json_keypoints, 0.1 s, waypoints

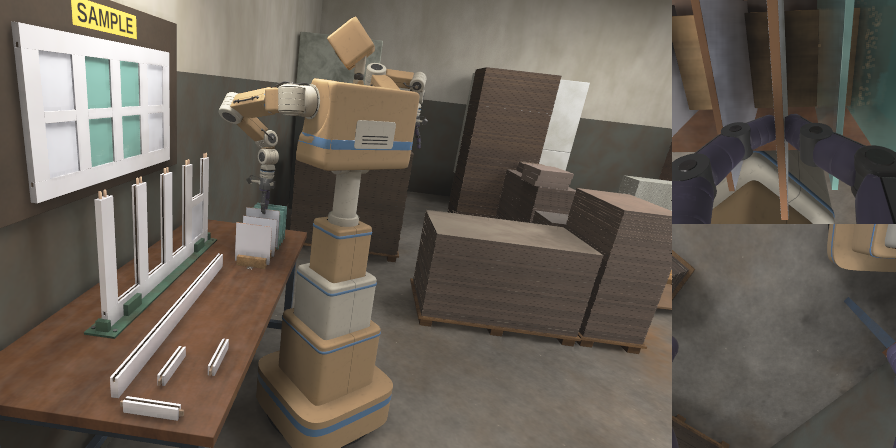R 172 -498 1229, 0 0 -100, 0 100 0, 126, tips 0 -74 146, 0 74 147. L 292 208 918, -2 2 -100, 75 -66 -3, 0, tips 0 5 145, 0 -9 146. Base. Camera -1280 1070 1453, 74 -60 -30, -60 -80 11
{"right": {"points": [172.1, -497.8, 1349.2, 171.8, -570.7, 1229.1, 171.7, -424.6, 1229.3], "thumb": [0.0, -74.4, 146.1], "index": [0.0, 73.6, 146.7]}, "left": {"points": [293.9, 206.1, 1037.9, 299.3, 201.6, 917.7, 284.3, 214.8, 918.2], "thumb": [0.0, 5.5, 144.7], "index": [0.0, -8.9, 145.7]}, "base": [0.0, 0.0, 0.000]}

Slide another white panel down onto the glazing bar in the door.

{"right": {"points": [171.2, -497.0, 1349.6, 171.1, -570.0, 1229.6, 171.0, -423.9, 1229.7]}, "left": {"points": [293.1, 206.7, 1087.9, 299.3, 201.6, 967.8, 284.2, 214.9, 968.1], "thumb": [0.0, -22.2, 124.7], "index": [0.0, 32.5, 112.5]}}
